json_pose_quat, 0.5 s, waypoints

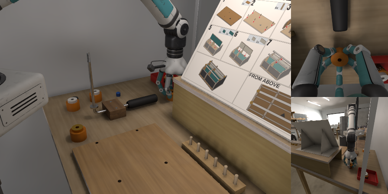R 601 -327 28, -1 0 -100, 98 -20 -1, 40, tips 0 -27 146, 27 -9 146, 17 23 146, -17 22 146, -28 -9 147. Base. Camera -266 -483 455, 85 26 -45, 29 -96 0
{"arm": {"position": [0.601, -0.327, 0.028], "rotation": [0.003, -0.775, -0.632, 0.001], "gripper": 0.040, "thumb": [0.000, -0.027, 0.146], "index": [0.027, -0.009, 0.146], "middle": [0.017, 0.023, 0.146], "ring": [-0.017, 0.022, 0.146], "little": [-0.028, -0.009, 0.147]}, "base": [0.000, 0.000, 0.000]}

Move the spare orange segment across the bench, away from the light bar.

{"arm": {"position": [0.607, -0.311, 0.073], "rotation": [0.003, -0.781, -0.625, 0.001], "gripper": 0.025, "thumb": [0.000, -0.017, 0.142], "index": [0.012, -0.004, 0.139], "middle": [0.008, 0.011, 0.139], "ring": [-0.007, 0.011, 0.139], "little": [-0.012, -0.003, 0.139]}}
